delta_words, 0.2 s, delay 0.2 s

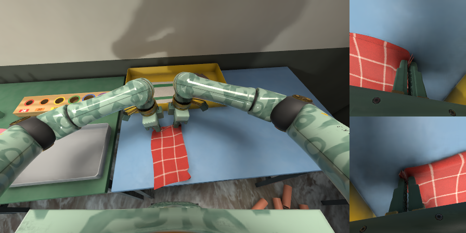R 5 504 307, -15 98 -10, 11 -9 -99, 5. L -72 508 290, 18 98 -6, -10 8 99, 4. Base. Camera 1323, 0 82 57, 100 0 0

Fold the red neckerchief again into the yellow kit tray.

R right 1 down 3 away 1 tipaway 0 close 5 L left 1 down 1 near 1 tipaway 0 close 4 B500500500
